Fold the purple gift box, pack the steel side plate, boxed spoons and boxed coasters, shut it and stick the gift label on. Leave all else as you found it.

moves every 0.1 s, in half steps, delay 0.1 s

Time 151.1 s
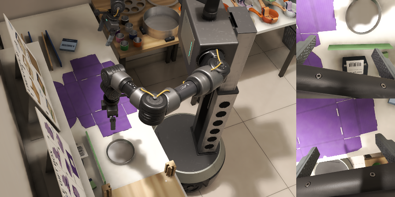C551 R464857633466593485459500591110e495769700 L481865511500600500513500401110e522786468

R500536500e502538499 Le506506505
R500532500e503536498 L500500500e508508504
R500530500e504534499 Le506508505
R502526499e502530499 Le506506505
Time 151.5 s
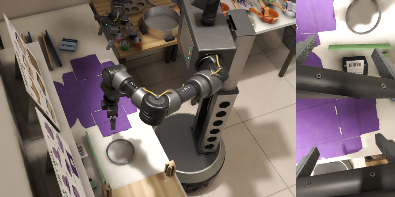C551 R464864633466593485459500591110e496776700 L481866510500600500513500401110e524787469

R502522499e502524499 Le505504504
R500518500e499518498 Le503504505
R500516500e499516498 L500504500e502504503
R500512500e499512498 L500502500e502502503
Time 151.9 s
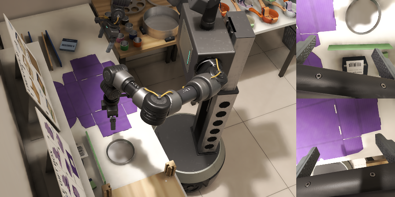C551 R464869633466593485459500591110e496781700 L481865510500600500513500401110e525788470

R500508500e500508500
hold
hold
R501506494 L498502501498506501488
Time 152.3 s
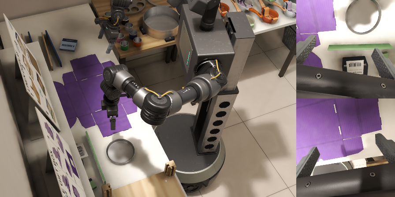C551 R464870633466593485459500591110e496783700 L481866510500600500513500401110e525788470

R505536465499500503500 L488506508495534506500e499474516
R511570432498500504497 L477510516492566513476e500446532
R515590412498500504500 L469510519488586518500e500452529
R514592408499502506496 L468510517488590518486e496476519
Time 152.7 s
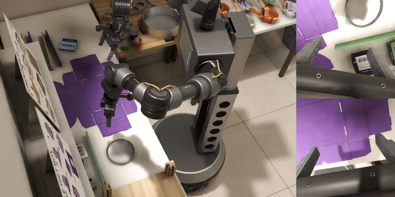C551 R465879624464592484459500591109e491786692 L478867513494600497483496401086e525784473

R517592408497500507500 L468510517486590515500
R516590409497500507500 L467510515485588513491
R515590412497500507500 L468512517481588511500
R514586418 L470512516480588509491
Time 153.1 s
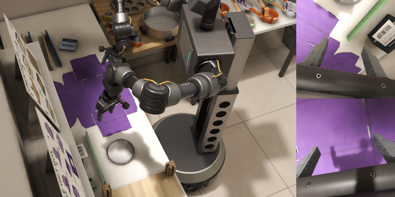C551 R468898606461590483460500592106e482800670 L472869516481598495430483431066e523781477

R511578439498500504500 L469512514476588507500e486496522
R507566464 L468512510473586504491e486492526
R503550486 L466512511472588505500e485494527
R500536500498500501500 L467512513472586505491
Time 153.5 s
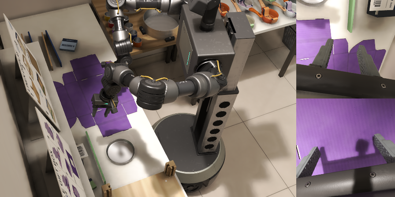C551 R470913595459589483460499592106e480814655 L465872518473596492405472488048e520780481

R499526503 L465514509471586503500
R500520500 L466518507471586500491e483524507
R500512500 L465520505470588499500
L462522502469586497492
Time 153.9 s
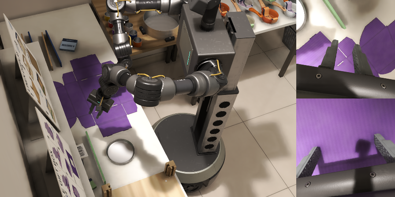C551 R470916595458589482460500592106e480819655 L459875521467594492417475550030e517782484

L458526502467586498500e481520518
L456526503466586497491e481534508
L460528501466586497500e481534508
L458528499466584497496e483536507
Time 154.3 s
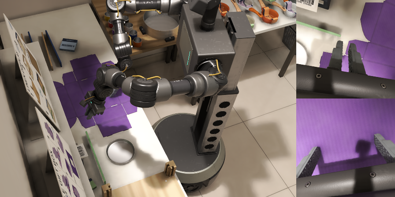C551 R470916595458589482460500592106e479819655 L451879521464593491460493592013e513787487

L457532498466584497500e483530511
L456536496465584495500e483532514
L456538496465582495500e482538512
L457540493465580495500e482544512
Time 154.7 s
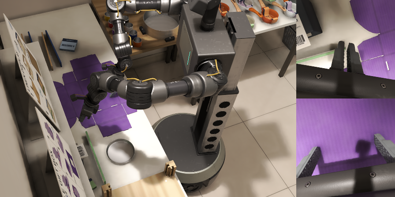C551 R470916595458589482460500592106e479819655 L442886521461592491518517597007e510793490

L456542492467580494500e483546511
L456544492467580494493e482544517
L454546490465580495500e482544520
L458544492468576495500e485538520
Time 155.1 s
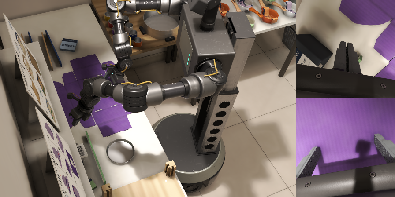C551 R470916595458589482460500592106e479819655 L434894519460591491566535567000e506802493

L472528495478550496500e492526513
Le496510508
hold
hold
